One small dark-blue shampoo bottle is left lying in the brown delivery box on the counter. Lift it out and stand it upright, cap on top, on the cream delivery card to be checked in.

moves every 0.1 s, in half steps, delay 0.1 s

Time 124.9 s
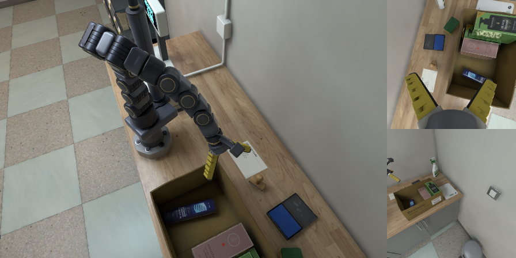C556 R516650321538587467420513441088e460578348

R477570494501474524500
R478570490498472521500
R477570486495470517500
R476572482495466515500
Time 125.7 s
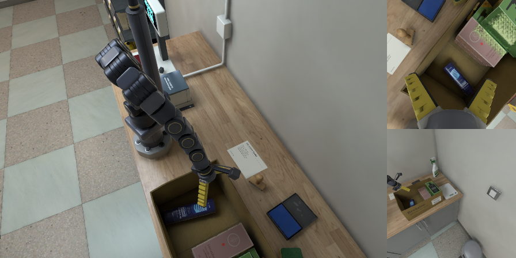C556 R506679314530592476455491411088e469591336

R474542483498464500500
R472536483500464498491e494524469
R472530483502464498500e519516484
R468526490504464501493e524516487
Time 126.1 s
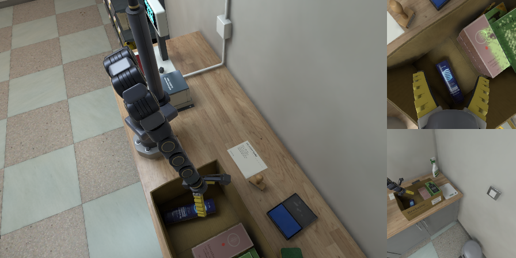C556 R500687310536592484480490402077e471596330

R467522496504464501500e509516484
R467522498507464503500e504518481
R466526502509464504500e504522477
R464530505509466504500e501528473
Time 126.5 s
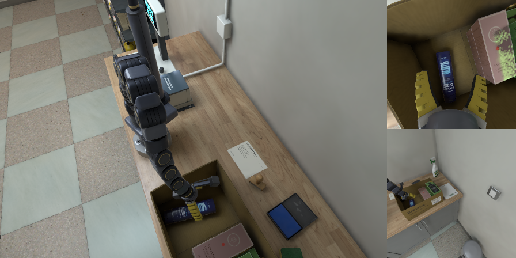C556 R493692310537593498507495400071e473600326

R468540504507470505500
R476554503505476503500
R484552503503486504500
R492536502502494502500
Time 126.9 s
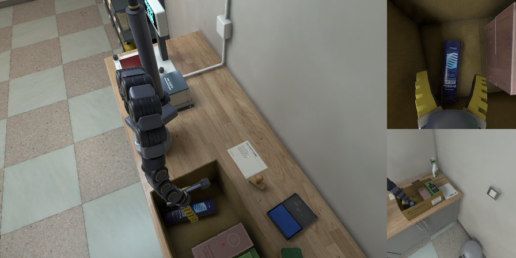C556 R488702311533594508525500403071e472608319

R498522500
hold
hold
hold
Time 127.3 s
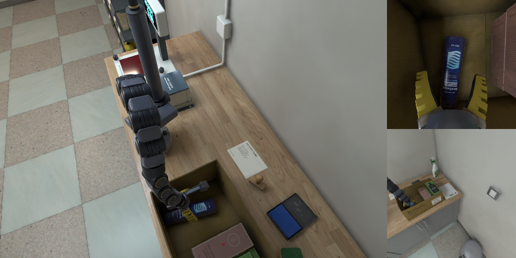C556 R487705311533594509526500403071e471611317

hold
hold
R502498502
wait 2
R500502500
R500508498
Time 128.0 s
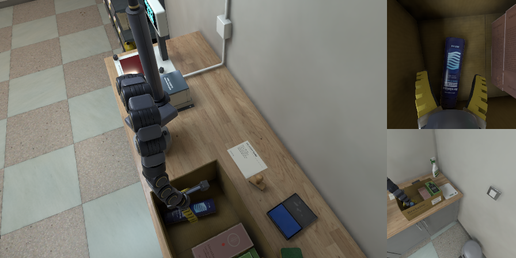C556 R488705311533594509525500403071e471611317

R500518498
R500534498500502500500
R500546498
R498546500
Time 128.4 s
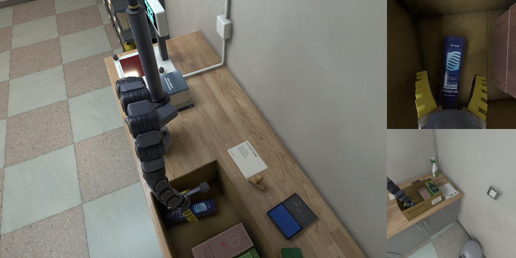C556 R488710311533594509525500403071e469617313

R498538500
R498528500498502500500
R498522500
R500512500500500500500
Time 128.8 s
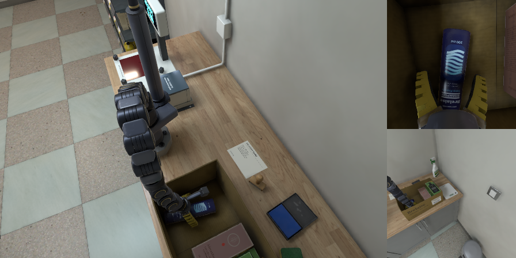C556 R487718311533594508524500403071e466623309

hold
hold
R500498500500500500465
hold
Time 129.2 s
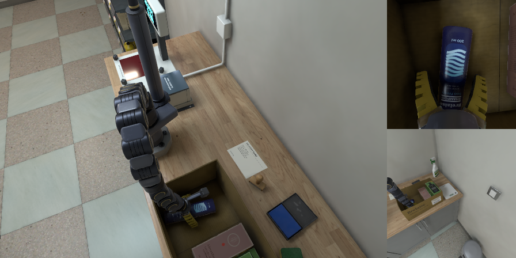C556 R487719311533594508524500403071e466623309

hold
hold
hold
hold
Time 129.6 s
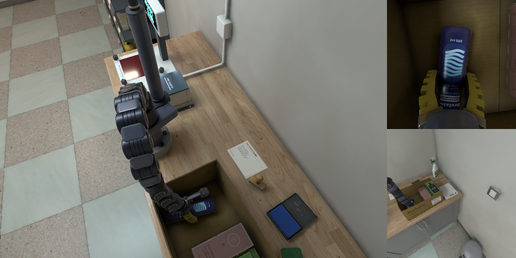C556 R487719311533594508524500403047e466623309

R502484498500500500490
R502466500
R504444501500496500500
R507424503498492502500
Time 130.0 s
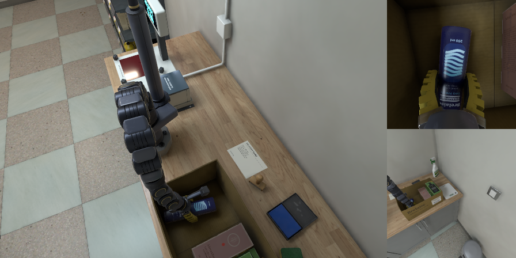C556 R488712311533594508525500403047e470617313

R511408504497484507500
R516406507498478509500
R518416511498472511500
R520428510496468513500
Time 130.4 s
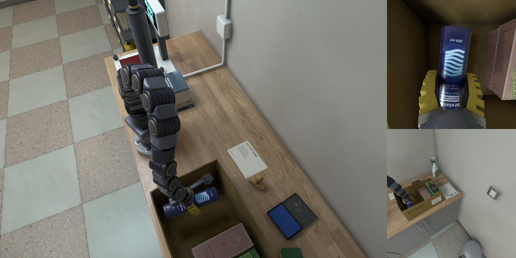C556 R491693312526596511540500408047e482602329

R520438506494466513500
R515446505492468512500
R511456504494470509500
R511462504493472507500
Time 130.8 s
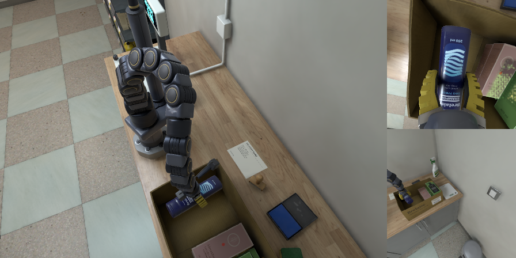C556 R494681314514598511561500420047e489597342

R508474500495480505500
R506482501497488505500
R502490500498494502500
hold
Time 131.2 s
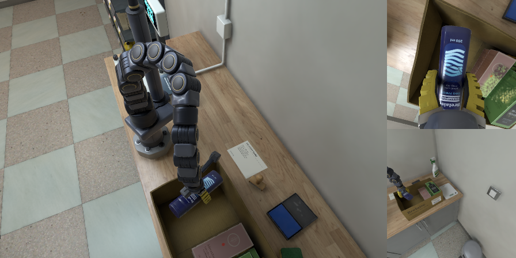C556 R496677314510599509569500427047e491596346

R500498500
hold
R500498500500498500500
R502492500498494502500
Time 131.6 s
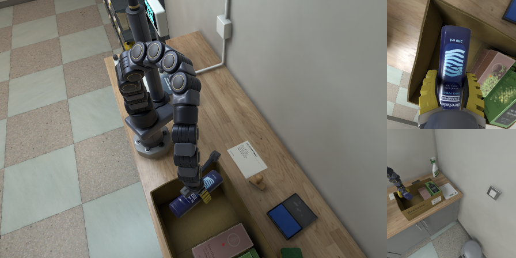C556 R496677314510599509569500428047e491595346

R504486501496490503500
R507478503495482505500
R511472504491476508500
R515468505489470508500e512486532
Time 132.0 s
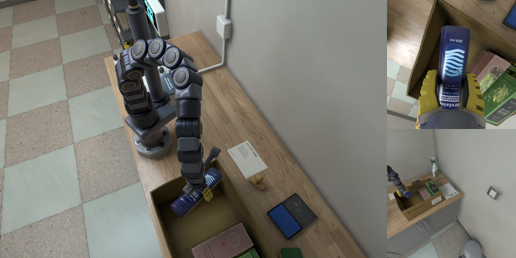C556 R497673315505600506578500437047e493594351

R520468506489466508500
R524470510487466507500
R527472511487466507500
R531474514487468507500e515490544
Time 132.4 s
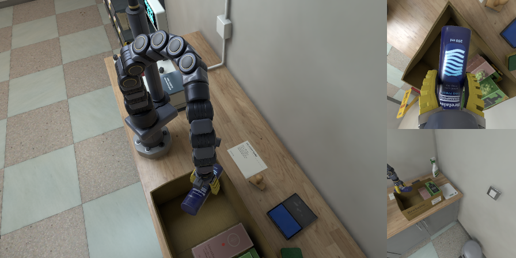C556 R502667317499600497591500459047e496592359

R536478518485468505500e512486542
R541482521485466505500e513492546
R543484520483466505500e515500548
R547488520482468503500e513498546
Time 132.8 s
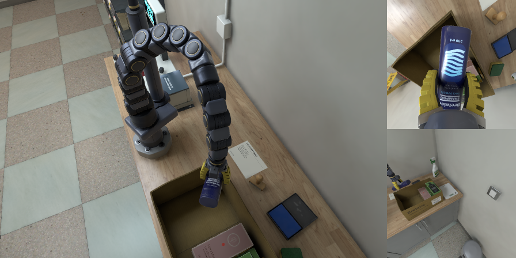C556 R510663321497599485598500482047e499591369

R547492524482468501500e510496543
R548496525482468499500e511502545
R547500524480470500500e511510547
R547506524479470498500
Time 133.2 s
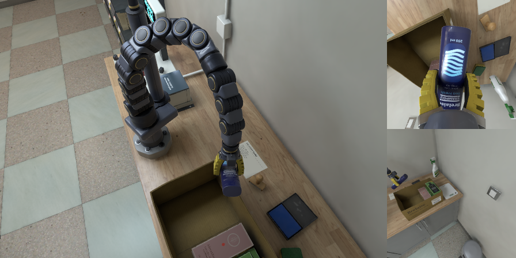C556 R520662326501596471600500506047e501591379

R547510524479470496500
R545516524479470496500e509510535
R543520524477472494500e509512535
R539522525476474492500
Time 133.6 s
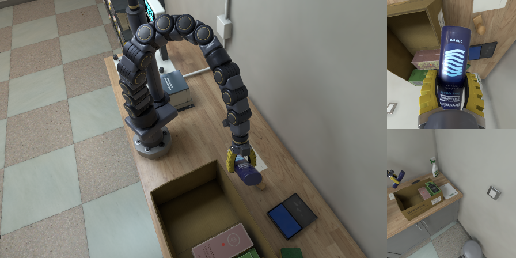C556 R530666331512589457596500527047e503594387

R540522527474474491500
R536526530474474491500
R531528533473476489500
R528526539475478486500
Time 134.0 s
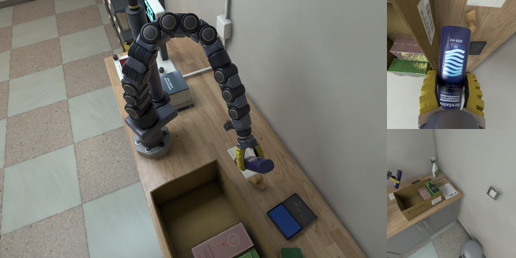C556 R538671337528578444589500545047e505600396

R525526544475480485500
R524524550472482483500e501554567
R517522556472484483500e492570587
R516520562474486481500e480582598
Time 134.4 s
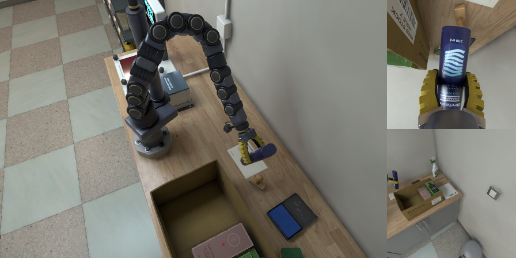C556 R543677347545561435582500557047e505611410

R512522565472486479500e474590597
R513530569472488479500e474592588
R509546569476490480500e489586569
R504562550483494485500e511576539
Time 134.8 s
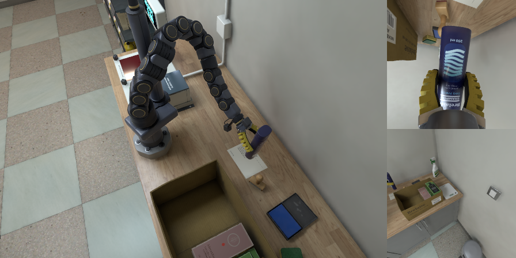C556 R546684362559539430576500565047e501630428

R501570526490498492500e525568514
R498560511495498497500e522552500
R498540502e515534495
R500520500e507516497
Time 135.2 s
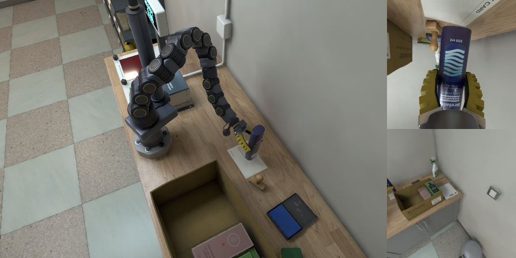C556 R546696365562533429575500566047e505642429

Re502504500
hold
hold
hold
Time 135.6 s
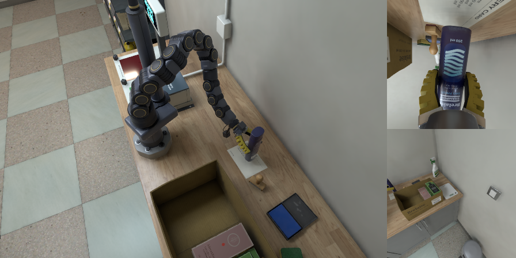C556 R546697365562533429575500566047e506642429

R500508500
R500518500
R500524500
R498524500
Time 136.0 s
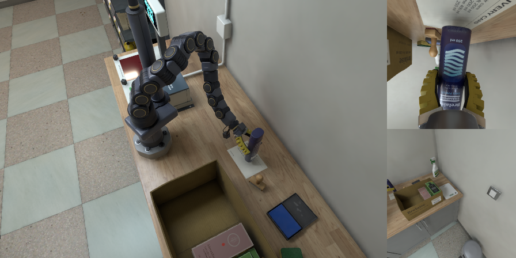C556 R546701366562533429575500566047e507645429

R500518498
R500512500
R500506500
hold
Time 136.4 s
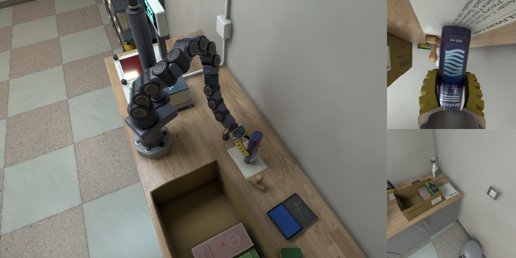C556 R546704365562533429575500566047e508647428

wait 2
R500502502
R500504502
R500506500
hold
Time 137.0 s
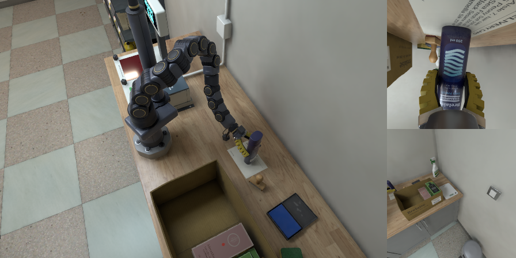C556 R546704365562533429575500566047e508648428

R500506500500500500500
hold
R500506502500500500522
R500504502
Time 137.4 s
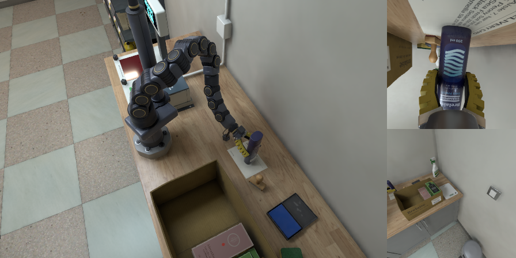C556 R546704365562533429575500566053e508648428

R500500500500502500534
R497498505503502504500
R494498513507502507500
R492498522512502510500
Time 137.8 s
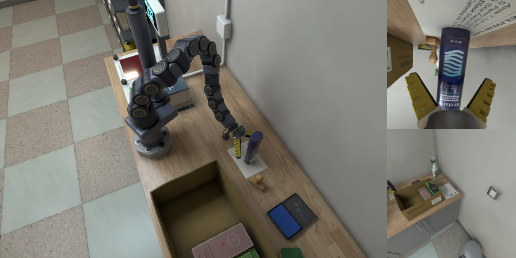C556 R545704367560536429576500565088e508646429

R488496531517504515500
R479494541522506518500
R474492546527506521500
R474490544526504519500
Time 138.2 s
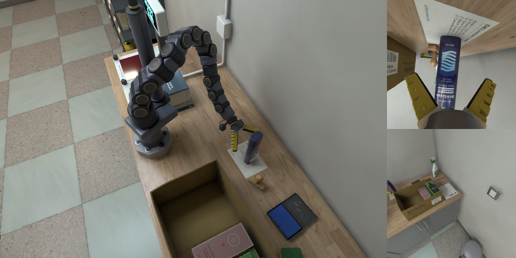C556 R541703375552554434578500562088e503636433

R475490537522502518500
R483492528515502513500
R489496516510500508500
R493498507
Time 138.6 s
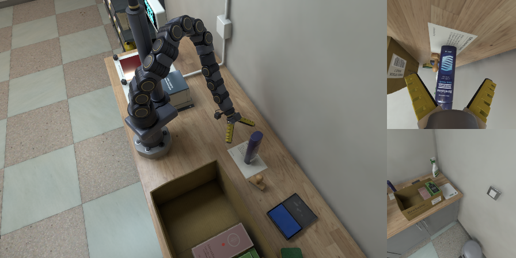C556 R537701381546567441579500562088e500628434

hold
hold
hold
hold
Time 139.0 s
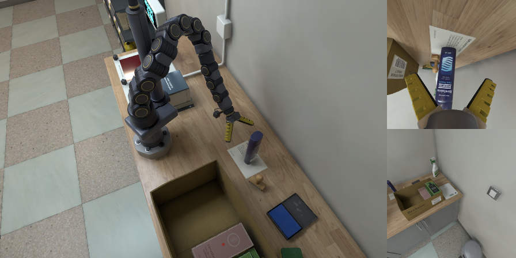C556 R537701382546567442579500562088e499628435

hold
hold
hold
hold
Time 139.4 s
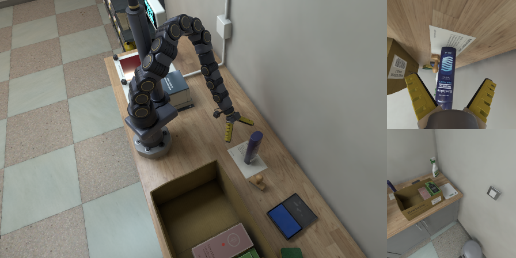C556 R537701381546567442579500562088e499628434

hold
hold
hold
hold
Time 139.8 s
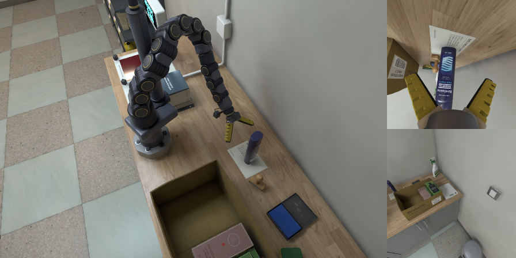C556 R537701381546567442579500562088e499628434

done
